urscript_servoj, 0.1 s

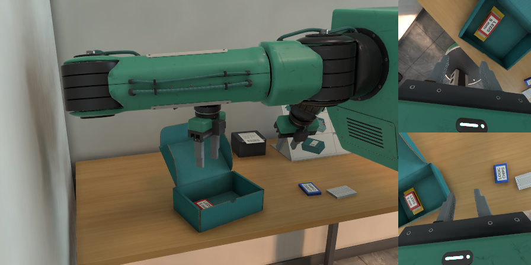R joints 85 2 -109 125 54 -104 141, 387 28 213, 52 -15 -84, -28 -96 0, 36. L joints 85 70 -100 134 79 -81 91, 398 297 228, 0 0 -100, 43 -90 0, 59. Torso joints 756. Base. Camera -419 788 649, 82 -47 -34, -50 -87 0
servoj([1.4766, 0.0407, -1.8943, 2.1830, 0.9473, -1.8145, 2.4658]) # right
rq_move(171) # right
servoj([1.4871, 1.2207, -1.7407, 2.3465, 1.3728, -1.4146, 1.5906]) # left
rq_move(118) # left
set_torso([0.756])
set_base([0.000, 0.000, 0.0000])

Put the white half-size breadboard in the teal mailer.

servoj([1.4835, 0.0509, -1.8964, 2.1913, 0.9425, -1.8036, 2.4481]) # right
rq_move(79) # right
set_base([0.000, 0.000, 0.0002])
